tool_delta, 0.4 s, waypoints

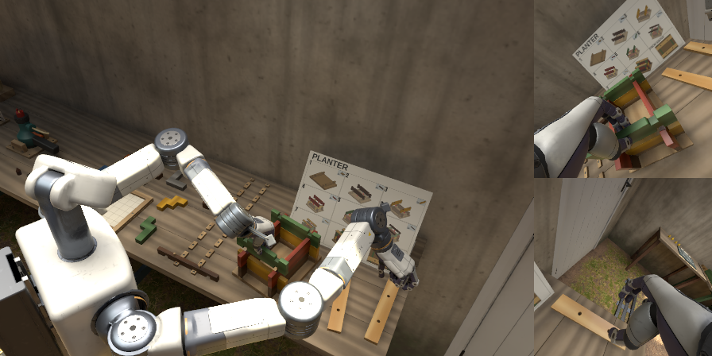R 382 999 757, 0 100 1, 88 0 -48, 54, tips 15 12 124, 24 81 125, 6 81 125, -10 40 66, -22 39 59. L 10 985 848, 1 100 0, -58 1 -81, 8, tips 14 -35 124, 25 -57 126, 6 -58 125, -10 -43 56, -22 -42 51. Base. Camera 1994, 2 64 77, 100 -2 0

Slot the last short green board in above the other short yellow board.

R500500499500500500501t500500500i500500500m500500500l501500499 L500500517500500500492t506474489i496515494m499511494r500501500l500500500 B500500500
